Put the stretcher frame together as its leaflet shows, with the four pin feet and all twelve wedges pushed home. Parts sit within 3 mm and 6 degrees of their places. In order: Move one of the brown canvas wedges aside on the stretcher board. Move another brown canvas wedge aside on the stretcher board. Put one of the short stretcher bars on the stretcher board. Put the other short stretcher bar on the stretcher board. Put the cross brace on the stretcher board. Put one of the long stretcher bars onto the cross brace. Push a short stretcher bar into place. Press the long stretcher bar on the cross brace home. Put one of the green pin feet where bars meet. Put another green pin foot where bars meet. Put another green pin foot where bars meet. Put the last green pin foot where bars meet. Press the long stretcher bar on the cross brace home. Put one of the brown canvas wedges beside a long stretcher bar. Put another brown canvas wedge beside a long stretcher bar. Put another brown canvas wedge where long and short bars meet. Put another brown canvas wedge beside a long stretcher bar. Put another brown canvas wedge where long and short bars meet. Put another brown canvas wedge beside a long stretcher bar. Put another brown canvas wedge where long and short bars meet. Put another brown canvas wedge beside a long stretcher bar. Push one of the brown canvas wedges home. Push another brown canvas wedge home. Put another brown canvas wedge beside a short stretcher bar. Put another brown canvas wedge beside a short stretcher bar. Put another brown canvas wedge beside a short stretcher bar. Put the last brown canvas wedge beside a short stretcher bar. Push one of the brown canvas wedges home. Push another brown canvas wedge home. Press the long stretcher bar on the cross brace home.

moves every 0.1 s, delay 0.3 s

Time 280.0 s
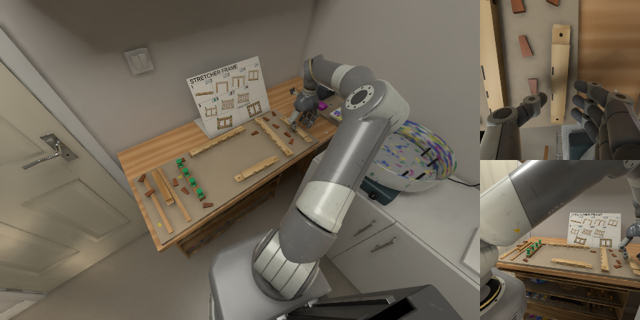C551 R577658433503600502586496551046t500464676i530534678m500533678r470533678e575566335

hold
R500504500
R499509499
R499514499
R500517500e506508502
R500514500
R500507500
hold
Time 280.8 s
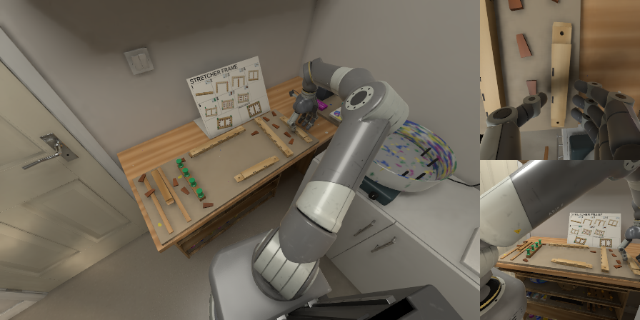C551 R577661433504600502586496551046t500464676i530534678m500533678r470533678e576567336

hold
R500501500t500505500i500496500m500496500r500496500
Rt500512500i500488500m500488500r500488500
Rt500512500i500488500m500488500r500488500
Rt500504499i500499500m500499500r500498500
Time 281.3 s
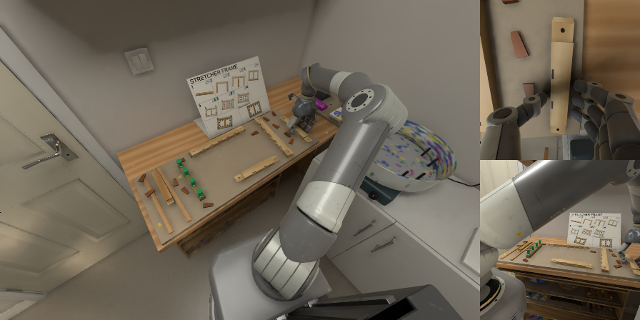C551 R577665433504600502586496551046t500464676i530534678m500533678r470533678e577569336

Rt500510496i500497498m500497498r500496498
Rt500519493i500492497m500492497r500492497
Rt500522491i500489496m500488496r500488496
Ri500489497
Rt500522492i500487497m500487497r500487496
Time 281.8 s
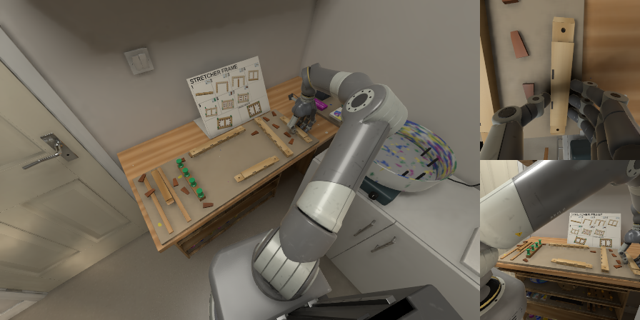C551 R577665433503600502586496551031t500472676i530526678m500526678r470526678e577569336

hold
Ri500487496m500487496
R500499500
R499497499
R497494498
R493487496500499500500
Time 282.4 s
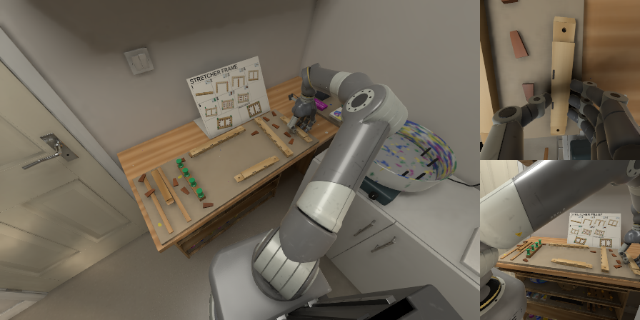C551 R577665433504600502586496551028t500474675i530525678m500525678r470525678e577569336

R489480494
R482478489499499499500
R474480485
R466487482499498500500e491482489
R462493479498497500500e491484489
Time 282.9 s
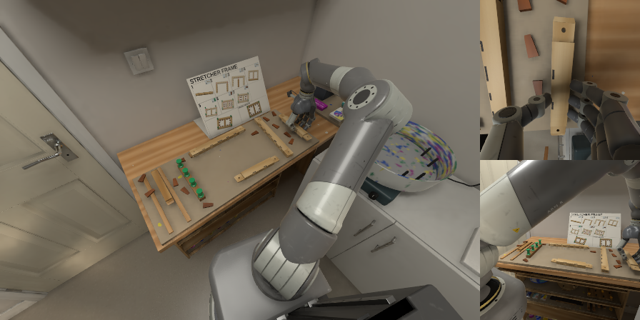C551 R573659430504600502585496552028t500474675i530525678m500525678r470525678e576565334

R460498477498498499500e489485491
R457499476498498499500
R457500476498497499500
R458500477498497499500
R460502477498498500500e488490495
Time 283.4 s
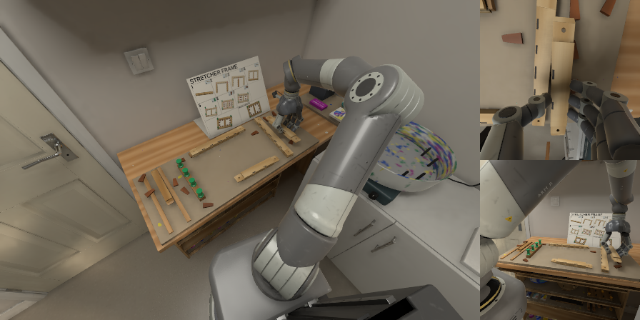C551 R554654419506600500583495555028t500474675i530525678m500525678r470525678e570555328

R461504478498498500500e490493497
R468508481e491496500
R474512485499499500500e493499503
R483511490499499500500e496501504
R490509495499499500500e498502504
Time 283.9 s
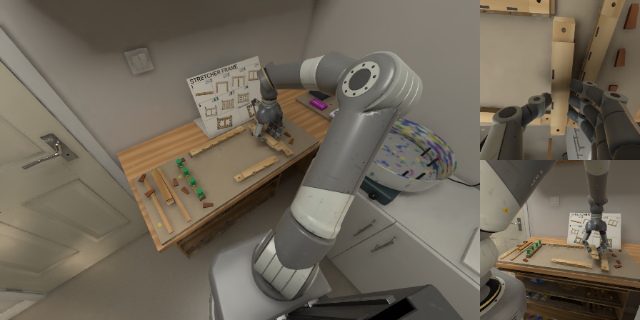C551 R531655406507600498580495559028t500474675i530525678m500525678r470525678e562548324

R495505497e500502503
R498502499
hold
hold
hold
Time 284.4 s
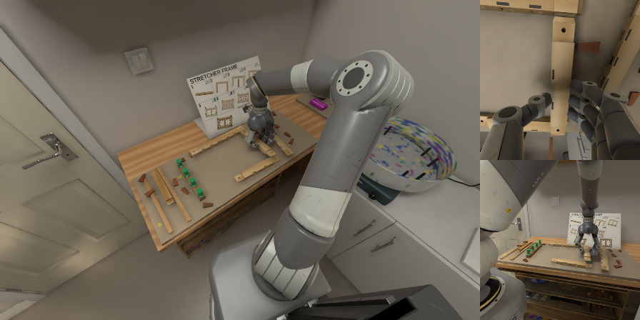C551 R524660402508600496580496560028t500474675i530525678m500525678r470525678e560548326

R500502500
R499504501
R498506504
R496506506
R495504508
R494501510501500500500
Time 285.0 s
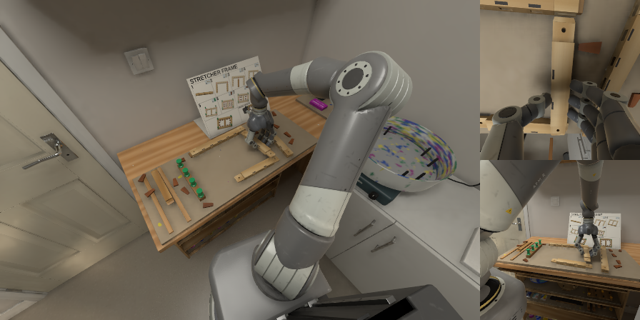C551 R524662403508600496580496560028t500474675i530525678m500525678r470525678e560549327

R494501509
R495502507502500501500
R497504504504500503500
R496505504505500503500
R493504507504500502500
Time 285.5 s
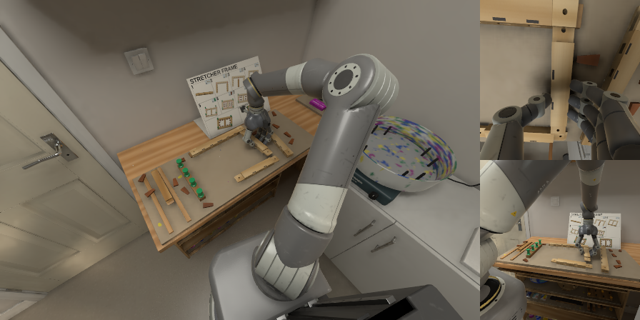C551 R522664407508600497580496560028t500474675i530525678m500525678r470525678e559552331

R493503508502500502500
R495501507
R496500505
R497500503
hold
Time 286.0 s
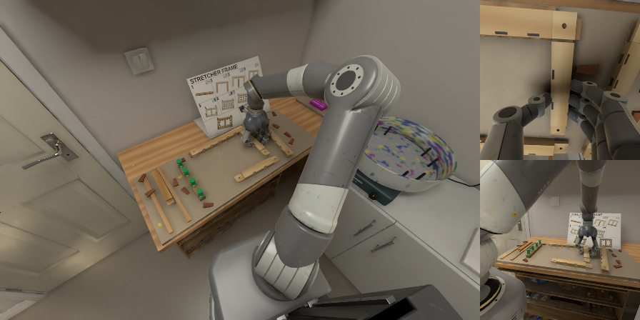C551 R519666411503600503580496560028t500473675i530525678m500525678r470525678e560553332

hold
R500500500
hold
hold
hold
R500500500
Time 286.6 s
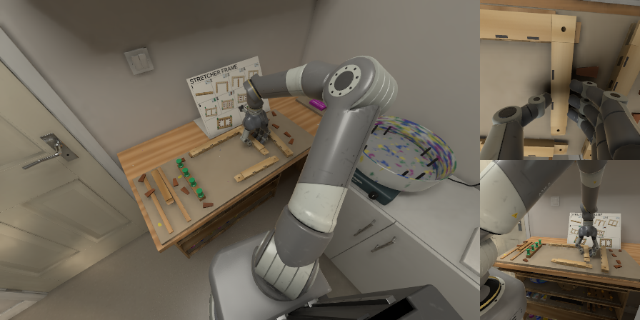C551 R519665411503600503580496560028t500473675i530525678m500525678r470525678e559553332

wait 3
Rt500515495i500492497m500491497r500491497
Rt500505498i500498499m500497499r500497499
Rt500499500i500501500m500501500r500501500
Rt500498500i500502500m500502500r500502500
Rt500497500i500503500m500503500r500503500
Rt500496500i500504500m500504500r500505500
Rt500493500i500505500m500505500r500505500
Rt500493500m500504500r500504500
Rt500493500i500503500
hold
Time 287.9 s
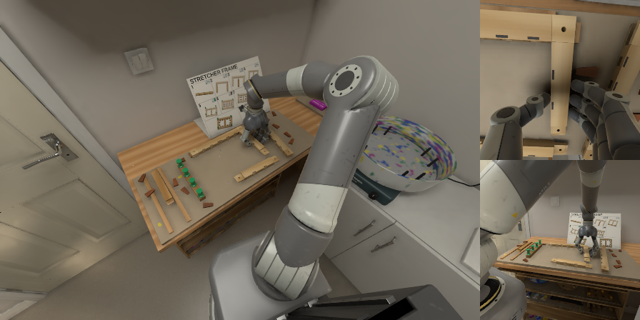C551 R519665411503600503580496560037t500469675i530529678m500529678r470530678e560553332

Rt500497501m500501500
R499497501
R498494501500501500500
R498487498500504500500t500502500
R499483491500510500500t500498500i500505500m500505500r500505500
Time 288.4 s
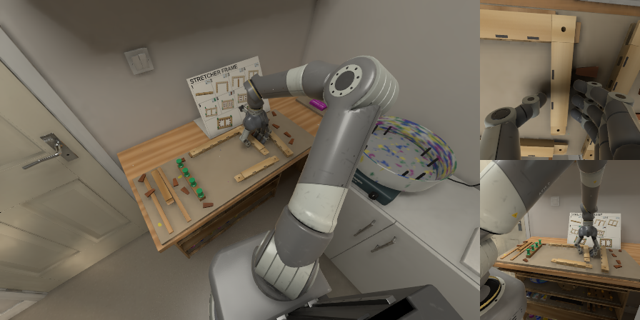C551 R519665411503600503580496560047t500463675i530533678m500533678r470533678e560553332

R500485481500520499500t500498500
R499490473500530500500
R499495466500537500500e491480475
R499498462499541500500e490481474
R499500461499542501500e486480473
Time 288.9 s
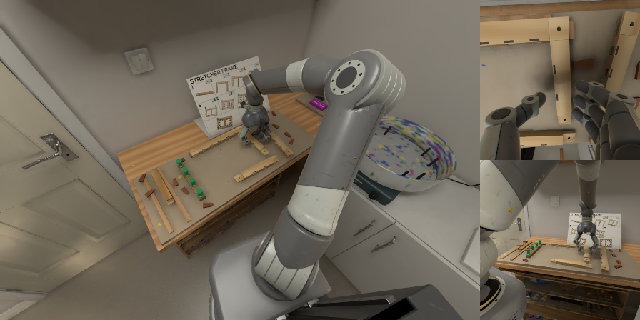C551 R518659405504600502592495540053t500461676i530537678m500537678r470537678e556545324

R498500462500542500500e483480472
R498500462500543500500
R499500463499542500500
R499500466499538500500
R499500471500533500500
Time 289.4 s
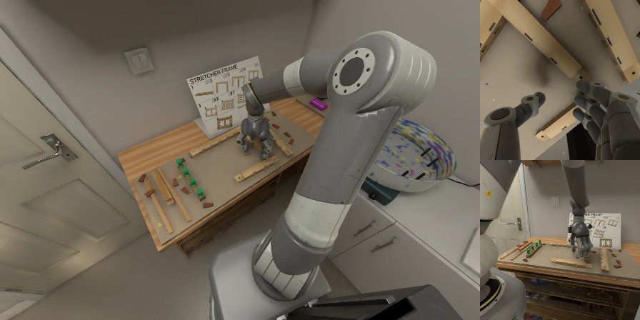C551 R517658387504600500596496471054t500460676i530538678m500538678r470538678e550536311

R500499480500523501500
R500499488499512501500
R500500495499505500500
hold
hold
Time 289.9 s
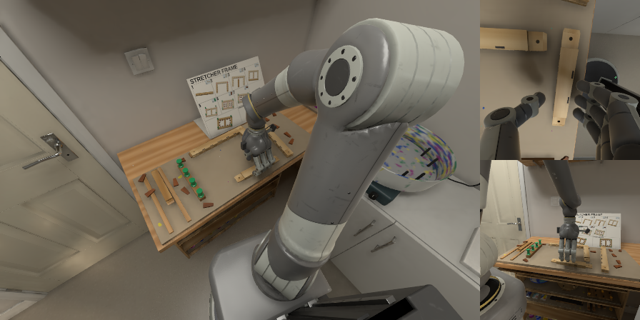C551 R517658369502600498556497417054t500460676i530538678m500538678r470538678e538528296

hold
hold
R500501500
R500504499
R500508499
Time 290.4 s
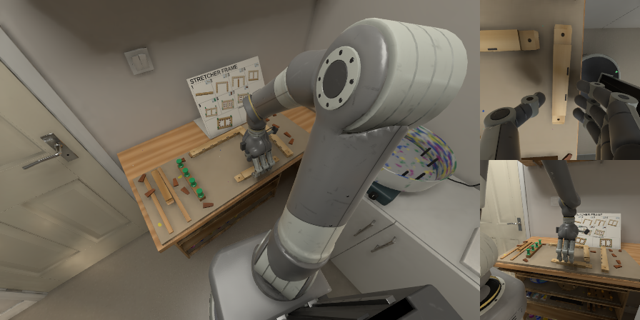C551 R517658368502600497554496416054t500460676i530538678m500538678r470538678e538528296

R500514499e509505510
R500517500
R501513500
R500507500
hold
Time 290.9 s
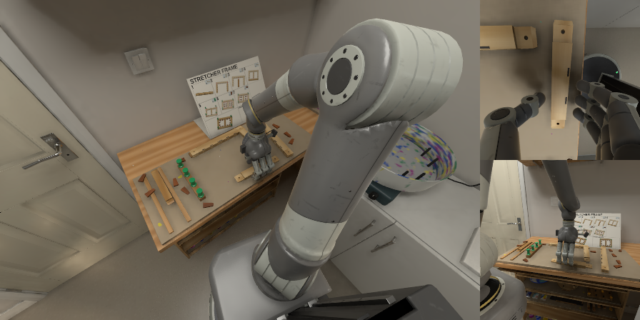C551 R517663368502600497554496416054t500460676i530538678m500538678r470538678e540529298

hold
hold
Rt500504500i500496500m500496500r500496500
Rt500512500i500489500m500488500r500488500
Rt500512500i500489500m500488500r500488500
Rt500513500i500489500m500488500r500488500
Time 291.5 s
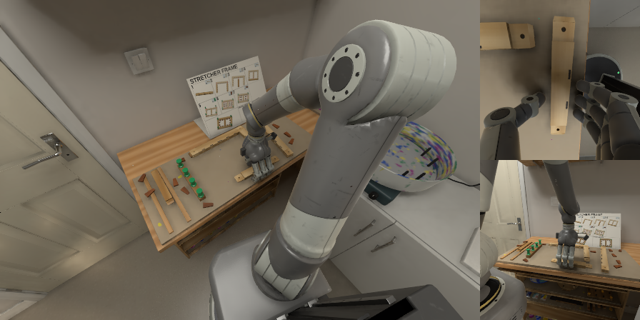C551 R517665368502600497554496416054t500460676i530538678m500538678r470538678e542531301

Rt500503499i500499500m500499500r500498500
Rt500510497i500496499m500496499r500496499
Rt500518493i500492498m500492497r500491497
Rt500523491i500489497m500488496r500488496
hold
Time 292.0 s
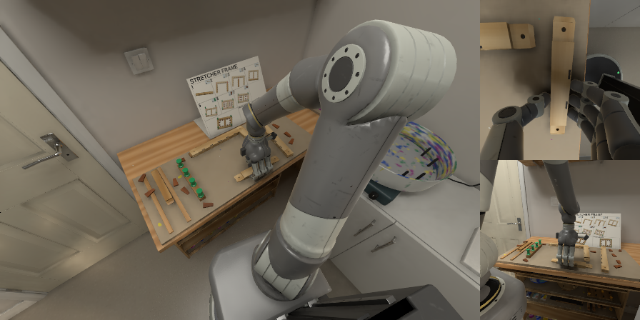C551 R517665368502600497554496416032t500471676i530527678m500526678r470526679e542531301

Rt500522491i500487496m500486496r500486495
Rt500522492r500486496
hold
Rm500487496
hold
R500497500
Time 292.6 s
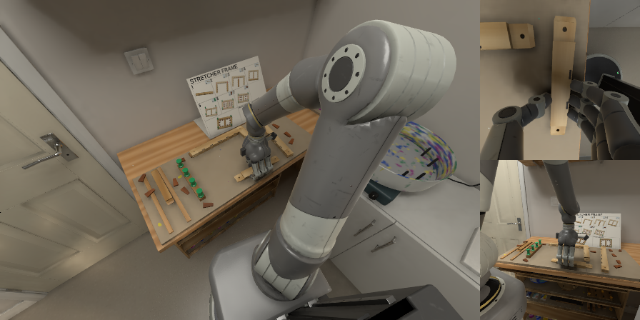C551 R517665368502600497554496416028t500474675i530525678m500525678r470525678e542531301

R499493500500499500500
R496487499500495500500
R491482498500490500500
R480484497500480500500
R470489495500469500500
R463495494500462500500e499501504
